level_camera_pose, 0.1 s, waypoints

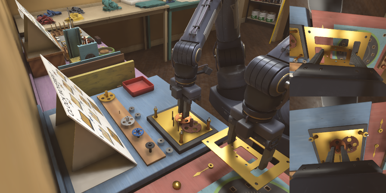R 114 490 632, 0 100 0, 49 0 -87, 20. L 241 449 400, 0 100 0, 50 0 -87, 88. Base. Camera 553, -3 55 83, 100 5 0
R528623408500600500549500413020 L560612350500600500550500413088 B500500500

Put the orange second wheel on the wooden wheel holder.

R528624408500600500549500413000 L560612350500600500549500413078
